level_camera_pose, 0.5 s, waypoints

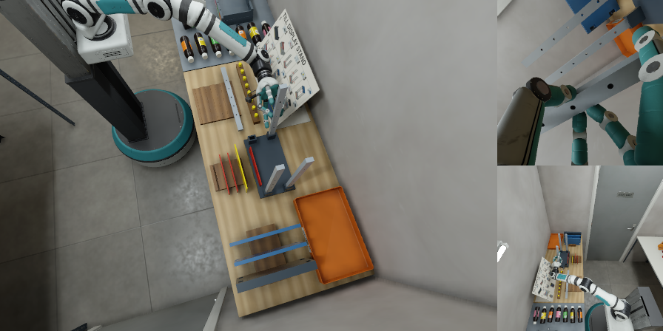R 131 807 474, 25 1 -97, 97 -1 25, 19, tips 0 -21 146, 89 -29 145, 9 13 145, -10 12 145, -89 -29 145. Base. Camera 1026, 3 95 31, 100 -3 0
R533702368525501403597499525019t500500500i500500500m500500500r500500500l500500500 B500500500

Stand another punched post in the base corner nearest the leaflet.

R533702369525500403597499525005t500529480m506478490r495479490l499500500
